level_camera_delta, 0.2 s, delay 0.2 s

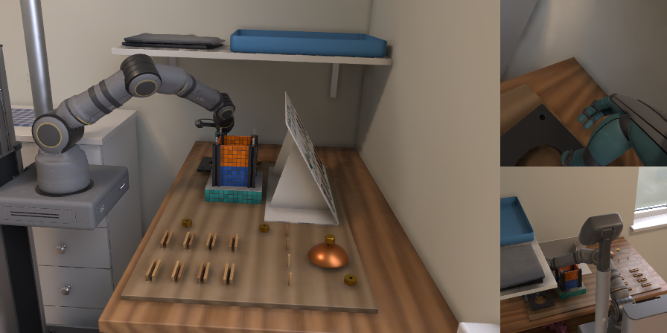R -82 481 1485, 0 100 5, 4 -5 100, 44, tips 13 11 105, 20 67 105, 5 67 105. Base. Camera 1344, 1 34 94, 100 -3 0

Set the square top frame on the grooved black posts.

R499527499504500500489t500506500i500495500m500495500 B500500500
